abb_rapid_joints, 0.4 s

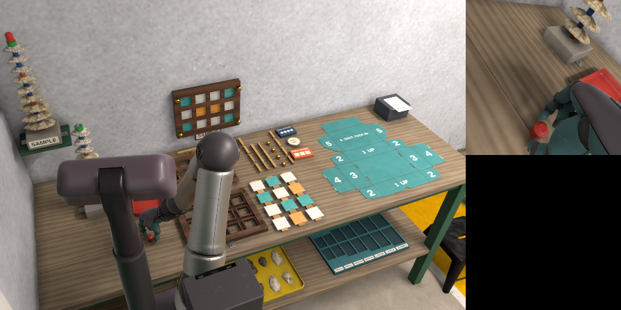R joints 37 28 35 129 83 13 -115, 433 65 20, -9 15 -99, 87 48 -1, 19, tips 15 23 125, 15 71 126, 7 44 74, -10 40 66, -22 39 60. Torso joints 621. Base. Camera -525 164 1152, 71 -30 -64, -38 -92 1
MoveAbsJ [37.3,28.5,34.7,129.2,82.6,12.9,-114.7], vmax, fine, tool0;
g_MoveTo 19.3;
Set_thumb [15.3,23.0,124.7];
Set_index [15.0,70.6,125.6];
Set_middle [6.7,44.0,73.8];
Set_ring [-9.9,40.1,66.1];
Set_little [-21.5,39.3,59.5];
Set_torso [620.7];
Set_base [0.0,0.0,0.0];

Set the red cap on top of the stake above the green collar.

MoveAbsJ [37.7,28.9,35.1,129.3,83.6,12.6,-116.0], vmax, fine, tool0;
g_MoveTo 10.1;
Set_thumb [15.3,29.0,124.7];
Set_index [15.0,64.6,125.6];
Set_middle [6.7,43.7,73.1];
Set_ring [-9.9,40.1,65.6];
Set_little [-21.3,39.3,59.6];
Set_base [0.0,0.1,0.0];
